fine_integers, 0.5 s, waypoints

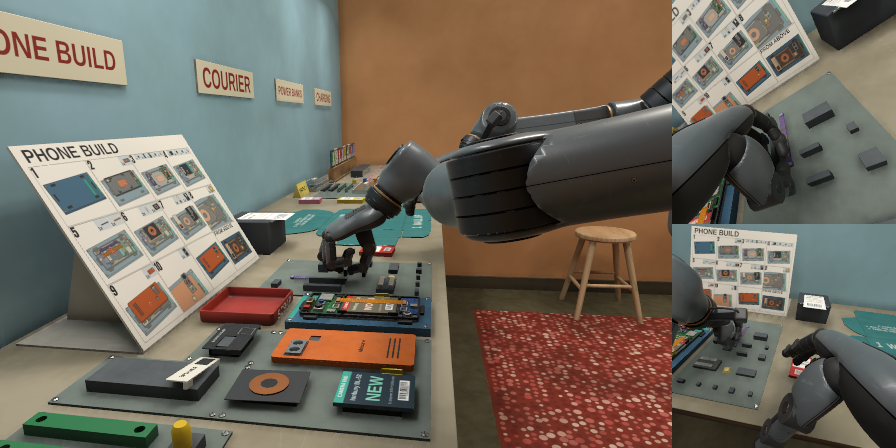R 456 -327 910, 4 52 -85, 100 -8 0, 96, tips 17 -13 122, 29 106 123, 6 107 125, -18 107 121. L 606 -154 815, 5 -2 -100, -97 -25 -4, 0, tips 18 -36 108, 25 -57 109, 6 -44 74, -13 -40 66. Base. Camera 404 633 1083, 26 -94 -21, -97 -26 -3
45552,-32652,90961,-19908,-18395,-5677,9600,1689,-1272,12193,2906,10599,12348,560,10702,12460,-1797,10681,12107,60607,-15420,81477,-24659,19196,-814,0,1751,-3566,10808,2487,-5740,10932,560,-4350,7380,-1313,-4029,6569,0,0,0

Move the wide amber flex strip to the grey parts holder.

45571,-32628,90968,-19909,-18396,-5673,9600,1682,-1267,12195,2905,10593,12350,560,10697,12462,-1797,10676,12109,60475,-15222,82471,-24658,19198,-798,0,1765,-3580,10810,2491,-5681,10932,560,-4354,7427,-1312,-4008,6677,7,0,1
